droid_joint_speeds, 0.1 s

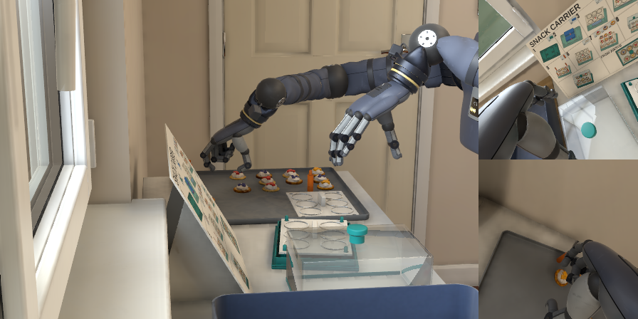R joints 76 34 -77 82 42 -81 73, 677 -213 883, 1 0 -100, 91 -42 1, 35, tips 15 13 111, 15 82 112, 6 43 74, -10 40 66, -21 39 60. L joints 94 69 -72 111 74 -82 42, 534 321 1052, 0 0 -100, -100 0 0, 96, tips 15 12 123, 21 -106 124, 4 -106 125, -13 -107 122, -28 -104 102. Torso joints 626. Base. Camera 1061 1617 1411, -21 -94 -26, -98 22 0

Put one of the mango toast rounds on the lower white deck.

[-0.01, 0.14, -0.04, -0.52, 0.13, 0.47, -0.38, 0.63, 0.000, 0.000, 0.000, 0.000, 0.000, 0.000, 0.000, 0.000, 0.000, 0.000, 0.000, 0.000, 0.000, 0.000, 0.000, 0.01, 0.00, 0.00, 0.00, 0.01, -0.01, 0.00, 0.00, 0.000, 0.000, 0.000, 0.000, 0.000, 0.000, 0.000, 0.000, 0.000, 0.000, 0.000, 0.000, 0.000, 0.000, 0.000, -0.005, 0.000, 0.000, 0.00]
